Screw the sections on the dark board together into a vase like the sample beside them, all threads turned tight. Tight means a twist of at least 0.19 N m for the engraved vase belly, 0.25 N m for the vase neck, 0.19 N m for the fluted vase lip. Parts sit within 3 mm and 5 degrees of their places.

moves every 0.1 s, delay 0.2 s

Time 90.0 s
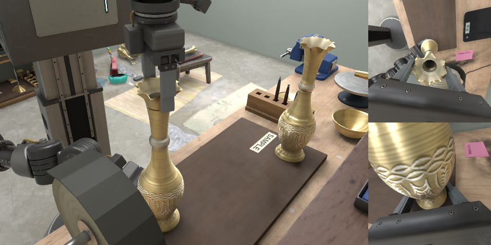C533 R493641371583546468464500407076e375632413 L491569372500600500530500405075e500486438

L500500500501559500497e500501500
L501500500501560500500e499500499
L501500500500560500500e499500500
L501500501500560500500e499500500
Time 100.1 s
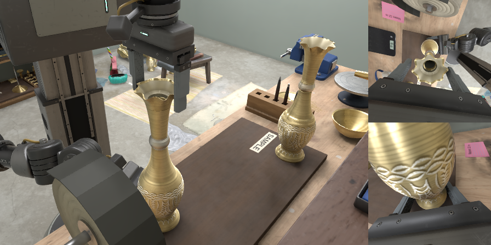C533 R493641371583546468464500407076e375632413 L491569372500600500421500561088e503492435

L500500500500444500500e500500500
L500500500500444500500e500500500
L500500500500444500500e500499500
L500500501500445500500e500500499
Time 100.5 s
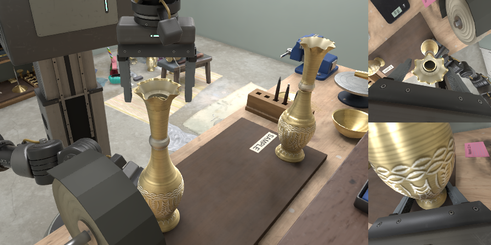C533 R493641371583546468464500407076e375632413 L491569372500600500403500477088e503492435

L501500501500445500500e500500499
L500500500500449500497e500500500
L500500500500466500497
L500500500500486500497
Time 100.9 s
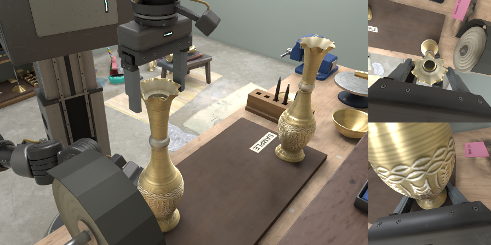C533 R493641371583546468464500407076e375631413 L491569372500600500446500416088e504492435

L501500500500497500497
hold
L500500501500501500497
hold
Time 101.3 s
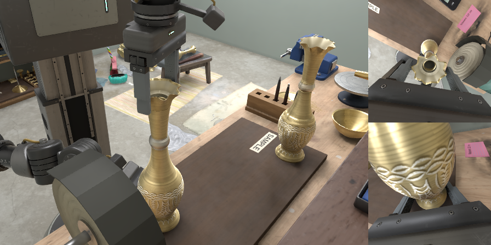C533 R493641371583546468464500407076e375631413 L491569372500600500457500410082e504493435

L500500500500500500497
hold
L501500500500500500497
hold
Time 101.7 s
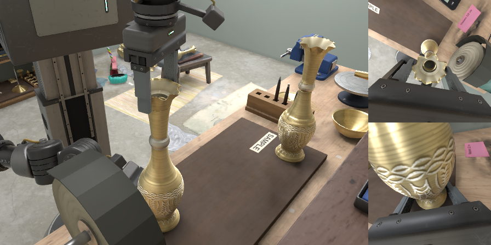C533 R493641371583546468464500407076e375631413 L491569372500600500457500410076e504493435

L500500500500500500497
L500500500500504500497
L500500500500524500497
L500500500500545500497
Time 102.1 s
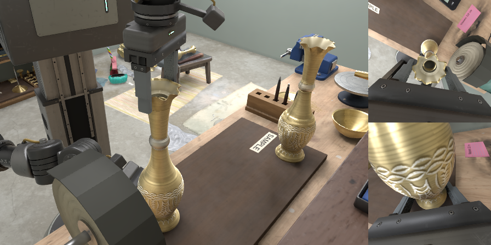C533 R493641371583546468464500407076e375631413 L491569372500600500456500410075e504493435

L500500500500557500497
L500500500500560500497
L501500500500559500497
L501500500500559500500
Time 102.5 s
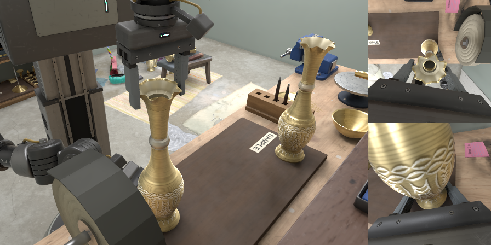C533 R493641372583546468464500407076e375631413 L491569372500600500407500463075e501489437

L501499500500559500497e497495503
L501499500500560500497e500500501
L501500500500559500500e501501500
L500500500500559500500e500499501
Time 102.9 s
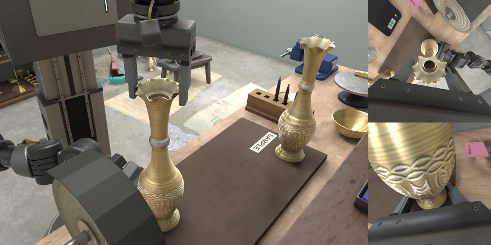C533 R493641372583546468464500407076e375631413 L491569372500600500410500544075e500486438

L500500500499560500500e500498501
L500500500500557500500e500499501
L500500500500537500497
L500500500500516500500
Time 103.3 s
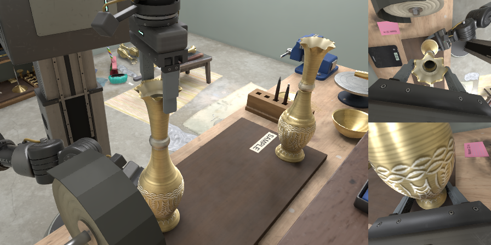C533 R493641372583545467463500407076e375631413 L491569372500600500462500592075e500486438

hold
hold
R501500500500499500500 L500500500500506500500
L500500500500511500500e501502499
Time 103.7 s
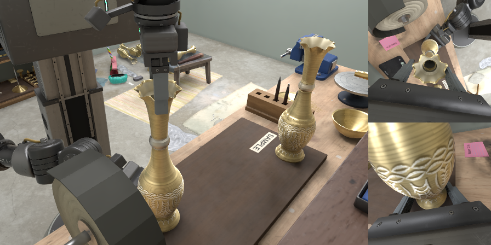C533 R493641372583545467463500407076e375631413 L491569372500600500484500599075e500486438

L500500500500513500500
L501500500500513500500
L501500500500509500500
L500500500500504500497
